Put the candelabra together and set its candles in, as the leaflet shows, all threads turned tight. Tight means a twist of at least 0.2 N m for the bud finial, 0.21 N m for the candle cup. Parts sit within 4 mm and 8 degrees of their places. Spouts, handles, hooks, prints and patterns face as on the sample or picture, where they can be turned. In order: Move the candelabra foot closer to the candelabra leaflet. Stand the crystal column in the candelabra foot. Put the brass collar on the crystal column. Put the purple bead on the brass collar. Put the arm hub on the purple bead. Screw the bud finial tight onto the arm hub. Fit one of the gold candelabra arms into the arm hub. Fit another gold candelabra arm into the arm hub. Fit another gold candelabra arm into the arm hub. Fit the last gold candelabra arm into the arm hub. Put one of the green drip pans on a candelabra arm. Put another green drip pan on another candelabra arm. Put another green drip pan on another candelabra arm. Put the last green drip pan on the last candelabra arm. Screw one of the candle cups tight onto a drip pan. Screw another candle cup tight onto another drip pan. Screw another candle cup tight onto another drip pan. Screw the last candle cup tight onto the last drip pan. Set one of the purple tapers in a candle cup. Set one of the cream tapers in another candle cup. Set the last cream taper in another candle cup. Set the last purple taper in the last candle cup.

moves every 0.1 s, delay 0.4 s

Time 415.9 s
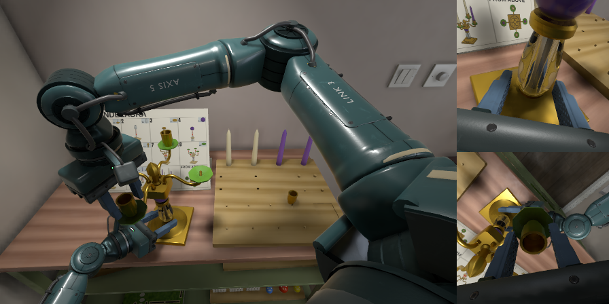C537 R452580312500600504460503409037e521519337 L457630342558532575579501438055e422609225 E465537

hold
hold
R500500501500524501500
R500500501500548501500e500492497
R500500501500558501500
R500500501500559502500
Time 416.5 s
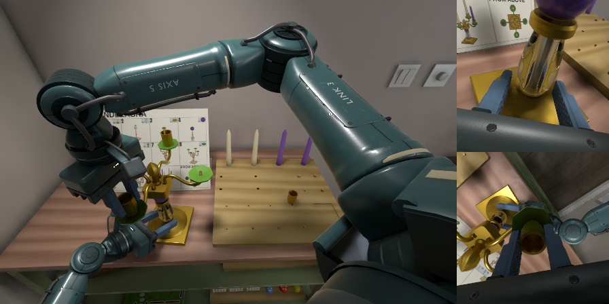C537 R451580312500600504465503406030e521520337 L457630342558532575579501438055e422609225 E465537

R500500501500560502500e501490497
R501500501500559502500
R500500500500559502500e500487495
R500500500500559502500
R500500500500560502500
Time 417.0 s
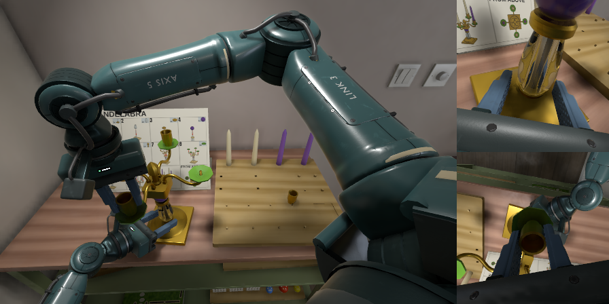C537 R451580312500600504406501467030e521516336 L457630342558532575579501438055e422609225 E465537

R500500500499560502500e499488494
R500500500499559502500
R500500500500559502500
R500501500500559502500
R500500500500559502500e498486491
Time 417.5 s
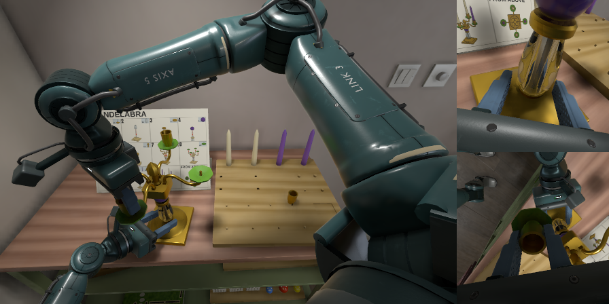C537 R452580312501600504426498568030e521511333 L457630342558532575579501438055e422609225 E465537

R500500500500559501500
R500500500500560502500
R499500501500559502500e498484489
R499500501500559502500
R499500501500559501500
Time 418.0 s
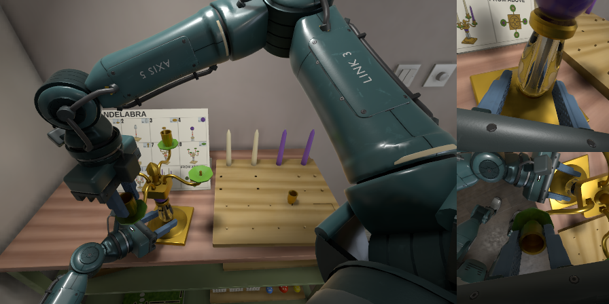C537 R452580311501600503525497597030e520504330 L457630342558532575579501438055e422609225 E465537

R500500501500559501500
R500500501500560502500e496482482
R500500501500559502500
R500500501500559501500
R499500501500559501500
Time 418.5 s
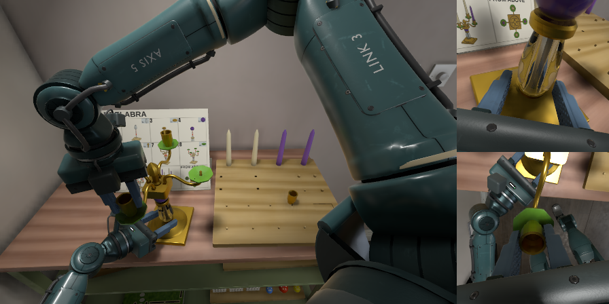C537 R452581311501600502597499524030e519496324 L457630342558532575579501438055e422609225 E465537

R499500501500559501500
R500500501500555501500
R500500501500535501500
hold
R500500501500502500500
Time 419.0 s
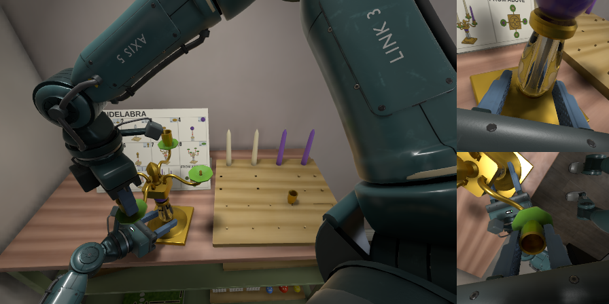C537 R451580311500600502567502426030e516488314 L457630342558532575579501438055e422609225 E465537

hold
R500500501501500500513
hold
hold
R500501500
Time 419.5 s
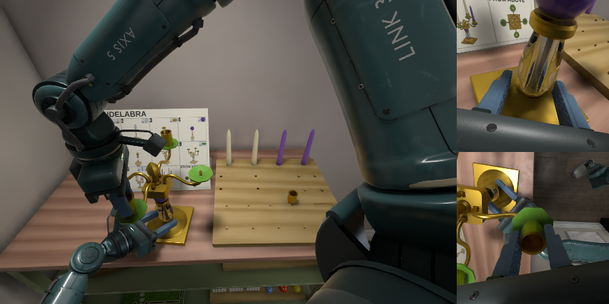C537 R451580311500600502530502405030e514484308 L457630342558532575579501438055e422609225 E465537

R500501500499496500500
R500500500499475499500
R500500500500452498500
R500501500500441498500
R500501501500439498500
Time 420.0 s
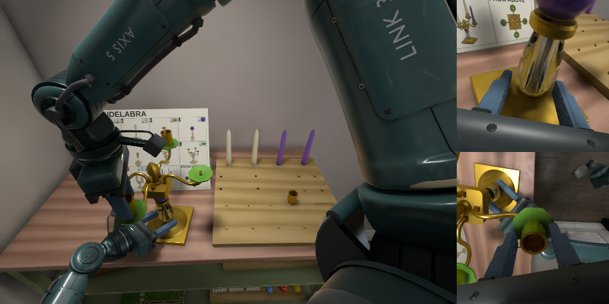C537 R452580311500600503530503405043e514484308 L457630342558532575579501438055e422609225 E465537

R500500501500439498500
R500500500500440499500
R500501500500439499500
R500501501500439498500e504515514
R500501501500439498500
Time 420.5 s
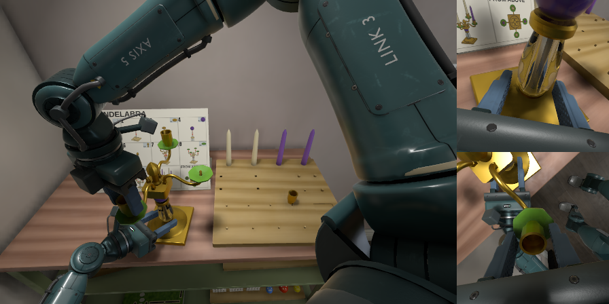C537 R452580311501600502594500466043e517490317 L457630342558532575579501438055e422609225 E465537

R500500501500439498500
R500500501500439498500
R500500501500439498500e502513509
R500501500500439498500
R500501500500439499500
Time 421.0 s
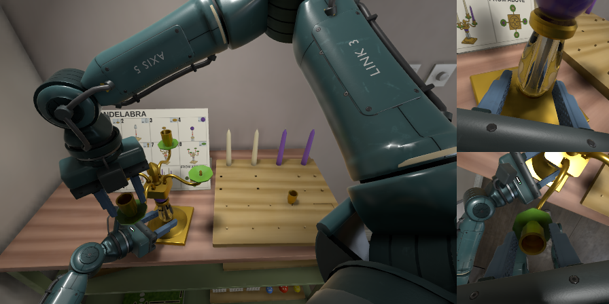C537 R452580311501600503572498569043e519499326 L457630342558532575579501438055e422609225 E465537

R500500501500439499500e502512507
R500500501500439498500
R499500501500438498500
R499501501500438498500e500512506
R499501501500439498500
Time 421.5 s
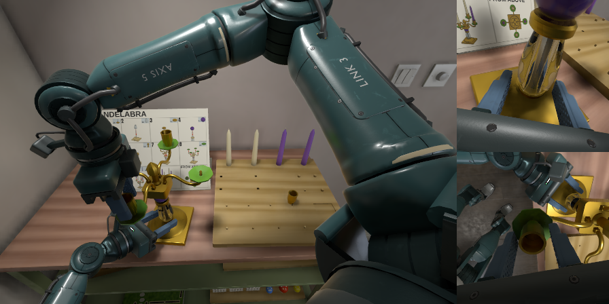C537 R452580311501600504480497598043e520507331 L457630342558532575579501438055e422609225 E465537

R500500500500439498500
R499500501500439498500e501510504
R500500501500439498500
R500501500500439498500
R500501500500439498500e500509503
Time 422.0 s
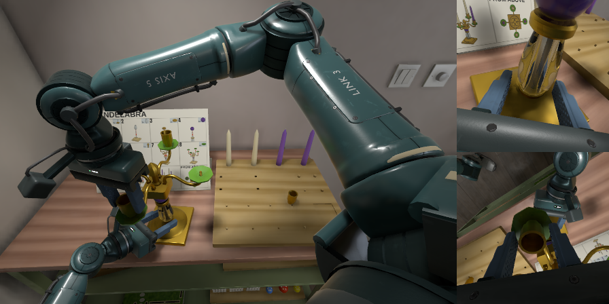C537 R452581312500600504401500515043e521513334 L457631342558532575579501438055e422609225 E465537

R499501500500439498500
R499500500500442498460
R500500500500464499460
R500500501500486500463
hold
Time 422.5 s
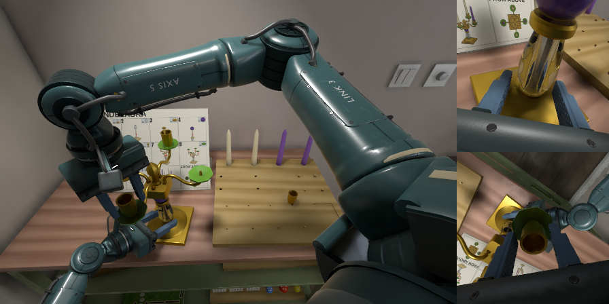C537 R452580312500600504443503418043e521519336 L457630342558532575579501438055e422609225 E465537

hold
hold
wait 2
R500501501500525500500e500493498
R500501501500550501500
R500501501500560501500
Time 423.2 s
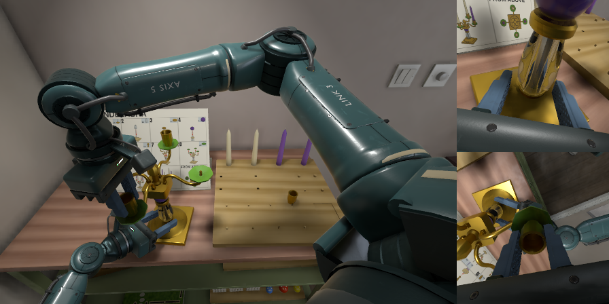C537 R451580311500600503484503401030e521521337 L457630342558532575579501438055e422609225 E465537

R500501501500561502500
R500501501500561502500e500489496
R500500501499561502500
R500500501499562502500
R500501501499561502500e501489496
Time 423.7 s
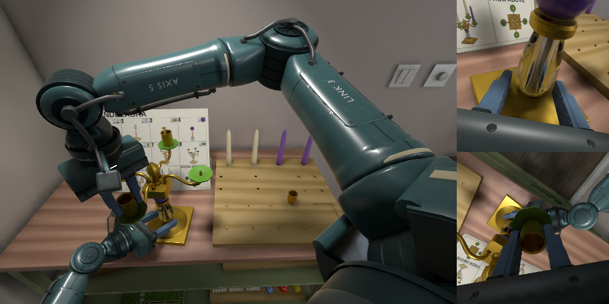C537 R451580312500600504425503433030e521518336 L457630342558532575579501438055e422609225 E465537

R500501500500561502500
R500501500500562502500
R500501500499561502500
R500500500499561502500e499487493
R500501500499561502500
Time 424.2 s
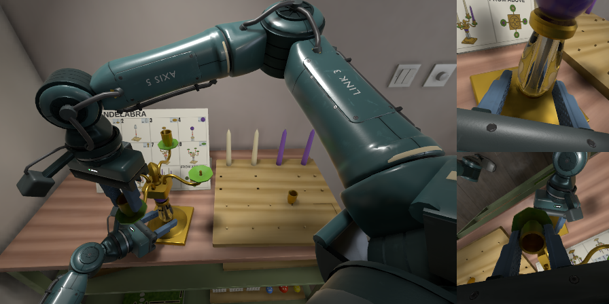C537 R452580312500600504404499527030e521513334 L457630342558532575579501438055e422609225 E465537

R500501500500561502500
R500501500500561502500e498486491
R500500501499561502500
R500500501499561502500
R499501500500561502500e496484488
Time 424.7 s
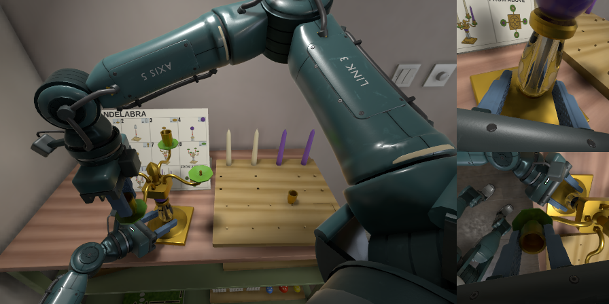C537 R452580311501600504494496600030e520506331 L457630342558532575579501438055e422609225 E465537

R499501500500561501500
R500501501500562501500
R500500501500561502500
R500500501500561502500e495483482
R499501501500561502500
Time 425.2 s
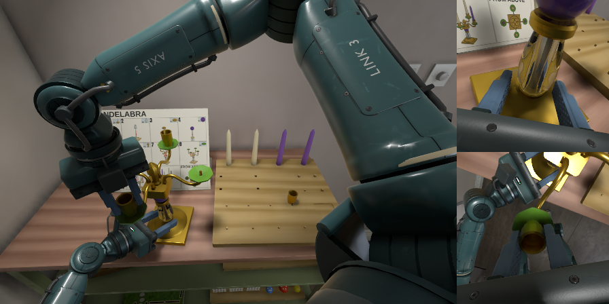C537 R452581311500600503587498550030e519499326 L457630342558532575579501438055e422609225 E465537

R499501501500558501500
R501500501500537500500
R502500501500515499500
hold
hold
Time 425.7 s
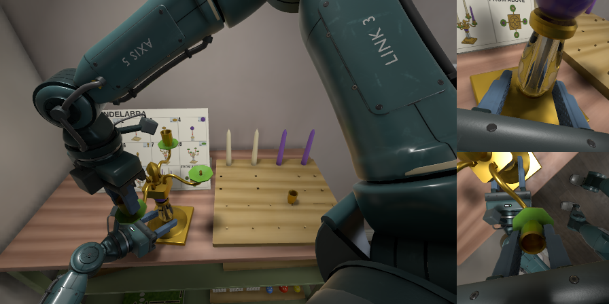C537 R451580311499600503583502445030e517490317 L457630342558532575579501438055e422609225 E465537

R501499500500499500500
R501498500500498500512
hold
R500499501
hold
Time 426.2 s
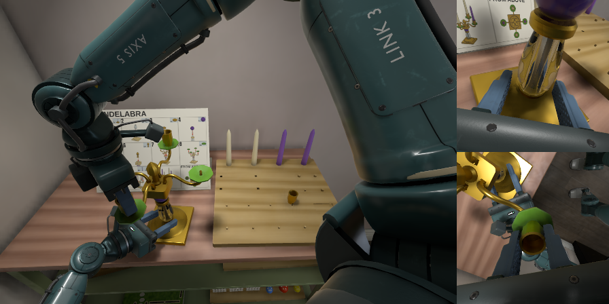C537 R451580311499600503569503428029e516487314 L457630342558532575579501438055e422609225 E465537

R500500501
R501496502
R503492503
R506485505
R507481506
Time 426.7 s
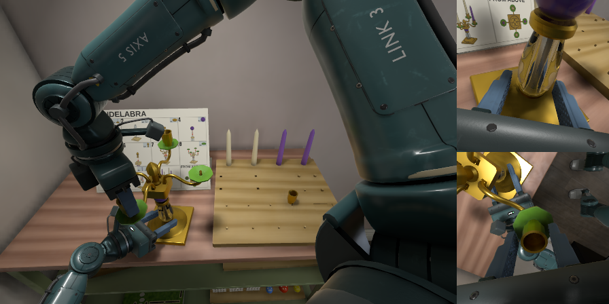C537 R452580311499600503570503429041e517487314 L457630342558532575579501438055e422609225 E465537

R506483506
R504488505
hold
hold
hold
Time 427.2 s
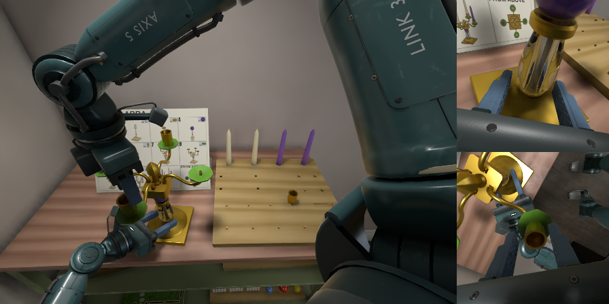C537 R454573313499600503570503429041e521485314 L457630342558532575579501438055e422609225 E465537

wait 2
Re503509512
R500500500e506520524
Re507527529
Re506530528
Re504532526
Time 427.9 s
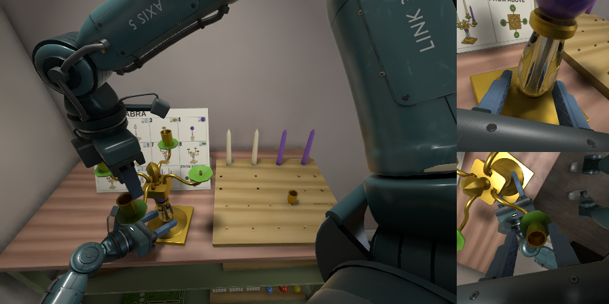C537 R455571314499600503570503429041e523485314 L457630342558532575579501438055e422609225 E465537

R500500500499500500500e503534523
Re501536521
Re499536519
Re497536516
Re495537513
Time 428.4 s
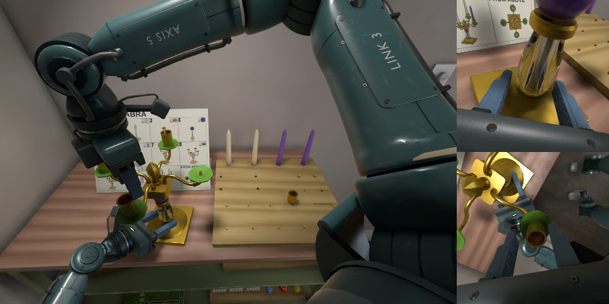C537 R455571314499600503570503429041e526498328 L457630342558532575579501438055e422609225 E465537

Re495534510
hold
hold
hold
R505501503500499500506
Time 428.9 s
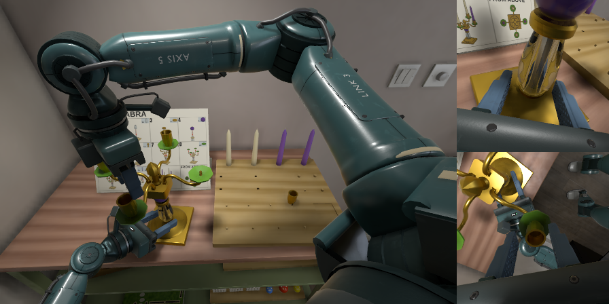C537 R455571314499600503570502429041e526518337 L457630342558532575579501438055e422609225 E465537

R513501507
R526502513500496500500
R537503518500492500500
R544505522500486499500
R547507523500480499500
